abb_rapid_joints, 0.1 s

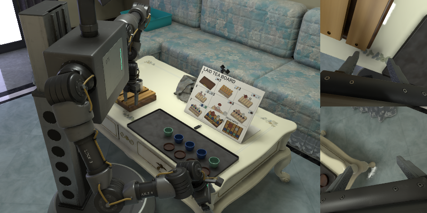R joints 19 16 -17 95 -60 -67 74, 559 -188 547, 47 14 -87, 13 -99 -9, 110. L joints -3 93 -96 126 9 -28 -29, 33 478 538, -2 -8 -100, 92 -40 2, 70. Torso joints 546. Base. Camera 522 -1007 1505, -17 82 -54, 98 21 0
T_ROB_R: MoveAbsJ [18.8,15.6,-16.6,95.0,-60.0,-67.1,74.1], vmax, fine, tool0;
T_ROB_R: g_MoveTo 110.0;
T_ROB_L: MoveAbsJ [-3.1,92.9,-95.5,126.2,8.5,-28.2,-28.6], vmax, fine, tool0;
T_ROB_L: g_MoveTo 69.7;
Set_torso [545.6];
Set_base [0.0,0.0,0.0];

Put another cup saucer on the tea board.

T_ROB_L: MoveAbsJ [2.2,89.6,-88.9,130.4,-5.2,-34.7,-16.7], vmax, fine, tool0;
T_ROB_L: g_MoveTo 71.2;
Set_base [0.0,0.2,0.0];
